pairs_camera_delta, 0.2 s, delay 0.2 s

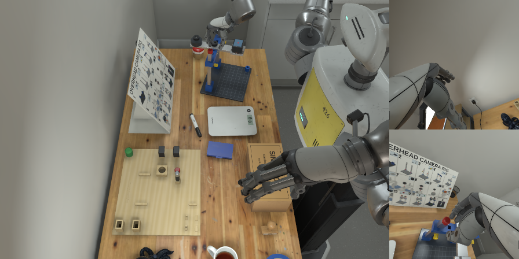R 92 -369 1430, 2 60 80, -81 -46 36, 30, tips 15 28 134, 26 74 136, 7 73 136, -11 44 71. L 146 111 625, -47 61 64, 86 17 48, 104, tips 9 10 133, 25 -112 135, 6 -113 135, -11 -113 131. Base. Camera 1229, 0 -59 -81

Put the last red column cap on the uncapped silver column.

R: position x=+1 y=-1 z=-3 thumb thumb_x=+1 thumb_y=+0 thumb_z=+0 index index_x=+0 index_y=+0 index_z=+0 middle middle_x=+0 middle_y=+0 middle_z=+0 ring ring_x=+0 ring_y=+0 ring_z=-1 | L: position x=+0 y=+0 z=+0
